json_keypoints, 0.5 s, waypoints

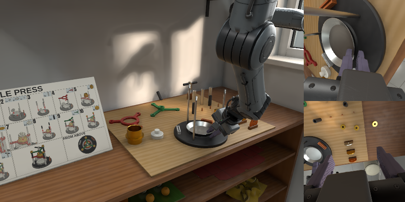R 553 -274 306, 0 0 -100, 0 -100 0, 94. L 377 11 46, 62 0 -79, -79 0 -62, 13. Base. Camera -214 646 505, 80 -48 -36, -51 -86 -1
{"right": {"points": [552.8, -274.2, 425.9, 552.7, -217.3, 305.9, 552.7, -331.3, 306.0]}, "left": {"points": [303.2, 10.9, 140.5, 364.5, 11.1, 36.1, 390.2, 11.0, 56.2]}, "base": [0.0, 0.0, 0.000]}

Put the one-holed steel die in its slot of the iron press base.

{"right": {"points": [553.3, -273.7, 426.2, 553.4, -216.7, 306.2, 553.4, -330.7, 306.2]}, "left": {"points": [270.5, 41.4, 223.5, 320.2, 37.0, 113.2, 346.9, 45.8, 129.7]}}
